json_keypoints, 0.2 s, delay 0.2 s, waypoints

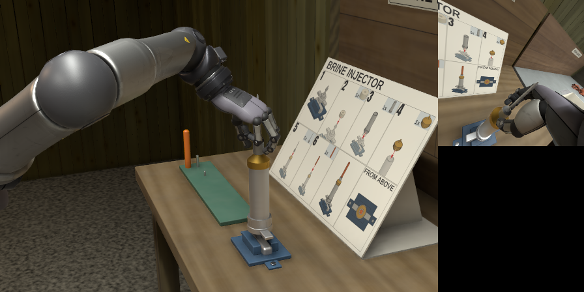R 471 -313 203, 26 11 -96, 36 -93 -1, 26, tips 13 20 104, 20 58 105, 6 58 105, -8 34 55. Base. Camera -136 -1047 541, 55 77 -34, 80 -59 -4
{"arm": {"points": [438.9, -326.1, 317.6, 462.4, -291.3, 202.8, 478.8, -334.1, 202.3], "thumb": [12.7, 20.0, 104.1], "index": [20.0, 58.5, 105.1], "middle": [5.7, 58.4, 105.0], "ring": [-8.1, 34.2, 54.6]}, "base": [0.0, 0.0, 0.000]}

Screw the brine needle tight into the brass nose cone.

{"arm": {"points": [449.9, -342.2, 317.0, 451.9, -300.4, 202.2, 489.1, -327.5, 202.2], "thumb": [13.0, 20.1, 104.1], "index": [20.0, 57.7, 105.1], "middle": [5.6, 58.1, 105.0], "ring": [-8.1, 34.3, 55.1]}, "base": [-0.2, 0.5, 0.000]}
